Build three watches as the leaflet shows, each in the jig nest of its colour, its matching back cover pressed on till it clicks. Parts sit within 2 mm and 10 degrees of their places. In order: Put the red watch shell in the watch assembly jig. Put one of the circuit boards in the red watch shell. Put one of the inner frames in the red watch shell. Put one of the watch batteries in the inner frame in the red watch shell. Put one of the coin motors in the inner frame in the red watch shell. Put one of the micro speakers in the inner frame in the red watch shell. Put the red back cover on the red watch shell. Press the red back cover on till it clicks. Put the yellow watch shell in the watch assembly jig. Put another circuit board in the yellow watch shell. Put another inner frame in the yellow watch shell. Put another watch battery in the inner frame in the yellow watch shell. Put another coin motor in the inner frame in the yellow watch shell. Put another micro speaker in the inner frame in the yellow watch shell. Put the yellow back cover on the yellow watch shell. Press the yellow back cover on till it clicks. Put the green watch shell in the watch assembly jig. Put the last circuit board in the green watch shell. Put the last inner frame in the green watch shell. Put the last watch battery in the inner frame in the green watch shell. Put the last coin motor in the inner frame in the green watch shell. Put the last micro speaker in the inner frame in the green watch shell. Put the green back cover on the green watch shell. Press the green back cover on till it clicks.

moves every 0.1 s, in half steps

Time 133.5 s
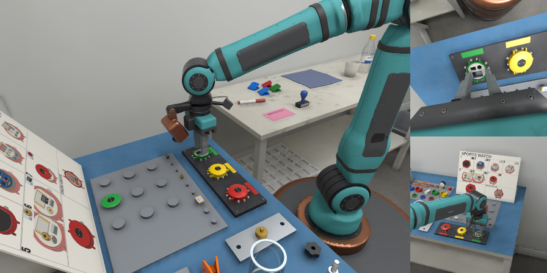C532 R494615417500600500548500412030

R500466416
R501478389
R501490368
R500494361
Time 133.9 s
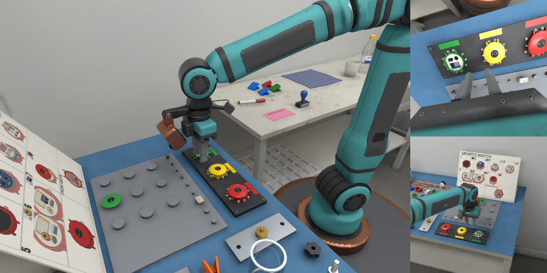C532 R494612400500600500548500412030

R500496357
R501498360
R502508367
R500516382
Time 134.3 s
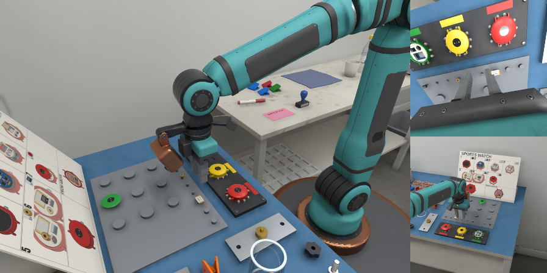C532 R494612379500600501548501412030

R499528413
R500536445
R503536474
R503530490
